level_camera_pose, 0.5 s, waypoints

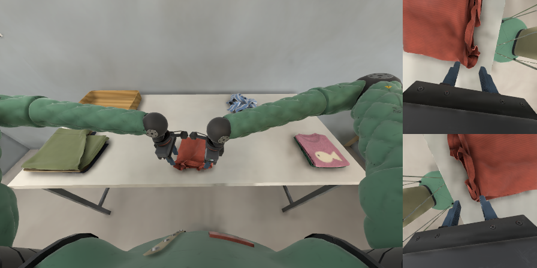R 26 532 311, -17 99 2, 11 0 99, 45. L -125 532 327, 17 98 -2, -12 0 -99, 45. Base. Head 0 48. Camera 1423, 0 75 66, 100 0 0
R506633328483599502511500599045 L469633332517598498488500401045 B500500500 E500500

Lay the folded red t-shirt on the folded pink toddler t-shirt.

R508630339483598502510499600052 L470630342517598498489500401049
